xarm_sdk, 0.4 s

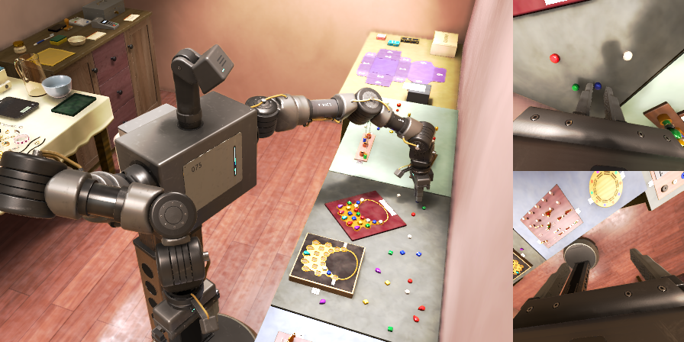R 446 -382 404, 0 0 -100, 0 -100 0, 110. L 433 764 28, 11 9 -99, -64 76 0, 21. Camera 898 -715 1206, -52 61 -60, 75 66 0
right.set_servo_cartesian([446.2, -381.7, 403.8, 180.0, 0.0, 0.0])
right.set_gripper_position(850)
left.set_servo_cartesian([432.7, 764.2, 28.5, -179.9, 7.9, -139.9])
left.set_gripper_position(165)

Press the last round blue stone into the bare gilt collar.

right.set_servo_cartesian([446.4, -381.8, 403.7, 180.0, 0.0, -0.1])
left.set_servo_cartesian([434.8, 764.1, 17.7, -179.9, 7.9, -140.4])
